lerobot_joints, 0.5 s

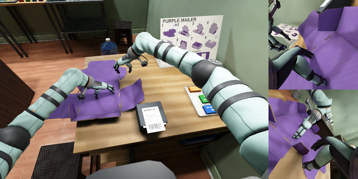R joints 77 29 -62 52 121 -68 -40, 618 -49 923, 12 0 -99, 11 99 1, 49, tips 13 6 105, 17 66 105, 3 71 105. L joints 49 27 -37 73 94 -77 -23, 540 71 834, 1 -3 -100, -25 97 -3, 81, tips 13 7 103, 18 -89 104, 4 -86 106. Torso joints 267. Base. Head -10 46. Camera 121 -14 1388, 61 -12 -78, -17 -99 2
{"right_j1.pos": 76.6, "right_j2.pos": 29.5, "right_j3.pos": -61.8, "right_j4.pos": 52.2, "right_j5.pos": 120.5, "right_j6.pos": -68.0, "right_j7.pos": -40.3, "right_grip.pos": 61, "right_thumb_x.pos": 13.1, "right_thumb_y.pos": 6.4, "right_thumb_z.pos": 104.6, "right_index_x.pos": 17.4, "right_index_y.pos": 66.0, "right_index_z.pos": 105.3, "right_middle_x.pos": 3.4, "right_middle_y.pos": 70.5, "right_middle_z.pos": 105.1, "left_j1.pos": 49.4, "left_j2.pos": 27.1, "left_j3.pos": -36.8, "left_j4.pos": 72.6, "left_j5.pos": 93.8, "left_j6.pos": -76.6, "left_j7.pos": -23.1, "left_grip.pos": 100, "left_thumb_x.pos": 13.0, "left_thumb_y.pos": 7.3, "left_thumb_z.pos": 103.4, "left_index_x.pos": 17.5, "left_index_y.pos": -88.9, "left_index_z.pos": 103.9, "left_middle_x.pos": 3.8, "left_middle_y.pos": -86.4, "left_middle_z.pos": 105.8, "t1.pos": 266.5, "forward.pos": 0.0, "left.pos": 0.0, "turn_left.pos": 0.0, "pan.pos": -9.9, "tilt.pos": 45.9}

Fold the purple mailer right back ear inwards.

{"right_j1.pos": 76.5, "right_j2.pos": 29.2, "right_j3.pos": -62.3, "right_j4.pos": 53.9, "right_j5.pos": 119.5, "right_j6.pos": -67.2, "right_j7.pos": -39.0, "right_grip.pos": 28, "right_thumb_x.pos": 13.0, "right_thumb_y.pos": 19.8, "right_thumb_z.pos": 104.7, "right_index_x.pos": 17.4, "right_index_y.pos": 55.5, "right_index_z.pos": 105.3, "right_middle_x.pos": 3.4, "right_middle_y.pos": 56.0, "right_middle_z.pos": 105.2, "left_j1.pos": 49.6, "left_j2.pos": 26.5, "left_j3.pos": -37.3, "left_j4.pos": 71.0, "left_j5.pos": 93.1, "left_j6.pos": -76.6, "left_j7.pos": -23.1, "left_grip.pos": 100, "left_thumb_x.pos": 14.2, "left_thumb_y.pos": 5.9, "left_thumb_z.pos": 103.0, "left_index_x.pos": 17.5, "left_index_y.pos": -88.9, "left_index_z.pos": 103.9, "left_middle_x.pos": 1.8, "left_middle_y.pos": -86.5, "left_middle_z.pos": 106.7, "t1.pos": 265.9, "forward.pos": 0.1, "left.pos": -0.1, "turn_left.pos": 0.0, "pan.pos": -9.9, "tilt.pos": 45.9}
